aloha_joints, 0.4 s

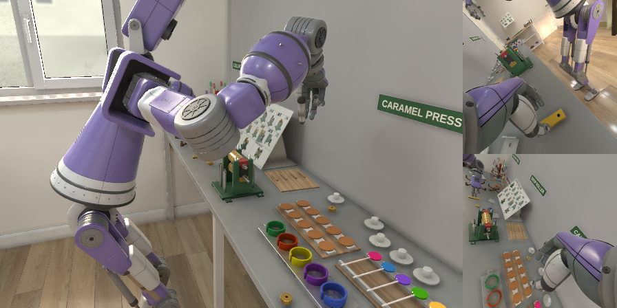R joints 83 81 -30 106 105 -86 -14, 422 -349 394, 1 0 -100, 76 64 0, 37, tips 15 21 124, 23 73 125, 6 73 125, -10 40 66. L joints 93 76 -107 69 138 -71 -120, 362 451 52, 0 0 -100, 5 100 0, 37, tips 15 -21 124, 24 -72 125, 6 -72 125, -10 -40 66. Torso joints 471. Base. Camera -46 -1039 592, 34 87 -35, 93 -36 1
[1.630, 1.329, -1.863, 1.209, 2.404, -1.231, -2.087, 0.38, 0.015, -0.021, 0.124, 0.024, -0.072, 0.125, 0.006, -0.072, 0.125, -0.010, -0.040, 0.066, 1.452, 1.417, -0.522, 1.847, 1.826, -1.507, -0.241, 0.39, 0.015, 0.021, 0.124, 0.023, 0.073, 0.125, 0.006, 0.073, 0.125, -0.010, 0.040, 0.066, 0.471, 0.000, 0.000, 0.000]

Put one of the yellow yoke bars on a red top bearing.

[1.527, 1.253, -1.853, 1.097, 2.466, -1.199, -2.176, 0.38, 0.015, -0.021, 0.124, 0.024, -0.072, 0.125, 0.006, -0.072, 0.125, -0.010, -0.040, 0.066, 1.451, 1.418, -0.521, 1.848, 1.827, -1.506, -0.242, 0.39, 0.015, 0.021, 0.124, 0.023, 0.073, 0.125, 0.006, 0.074, 0.125, -0.010, 0.040, 0.066, 0.471, 0.000, 0.000, 0.000]
